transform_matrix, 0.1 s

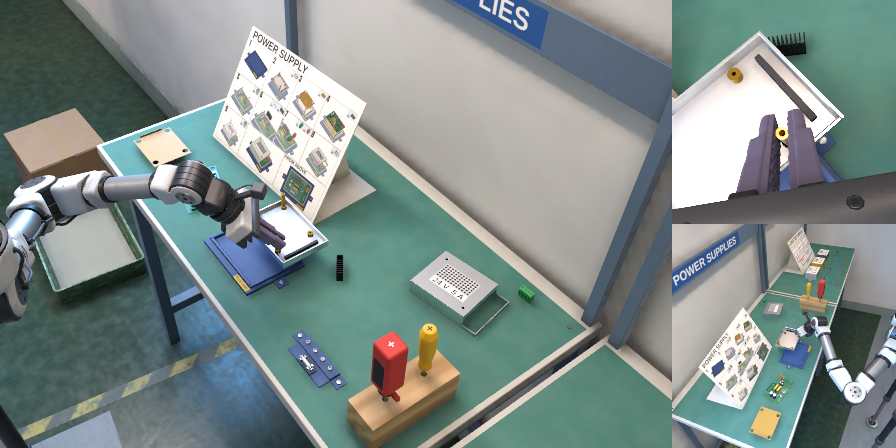R 750 27 98, 61 -26 -74, -39 -92 0, 8. Base. Camera 374 -879 1094, 35 62 -70, 87 -49 0
matrix: 0.685 -0.391 0.615 0.750 -0.291 -0.920 -0.261 0.027 0.668 0.000 -0.744 0.098; gripper: 0.008
base: 0.000 0.000 0.000

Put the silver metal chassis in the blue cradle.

matrix: 0.682 -0.398 0.614 0.713 -0.297 -0.917 -0.266 0.060 0.669 -0.001 -0.744 0.093; gripper: 0.000
